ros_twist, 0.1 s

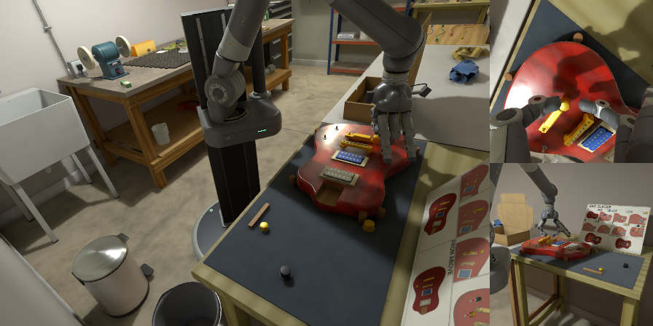R 395 403 929, 0 0 -100, 96 -28 0, 29, tips 0 -30 160, 30 124 157, 0 23 160, -30 123 159. Base. Camera 995 -122 1386, -81 13 -58, 24 96 -11

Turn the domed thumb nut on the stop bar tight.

twist: {linear: {x: -0.126, y: 0.041, z: 0.001}, angular: {x: 0.00, y: 0.00, z: 0.00}}
gripper: {position: 0.025}
thumb: {thumb_x: 0.000, thumb_y: 0.000, thumb_z: 0.000}
index: {index_x: 0.000, index_y: 0.000, index_z: 0.000}
middle: {middle_x: 0.000, middle_y: 0.000, middle_z: 0.000}
ring: {ring_x: 0.000, ring_y: 0.000, ring_z: 0.000}
cmd_vel: {linear: {x: 0.000, y: 0.000}, angular: {z: 0.00}}
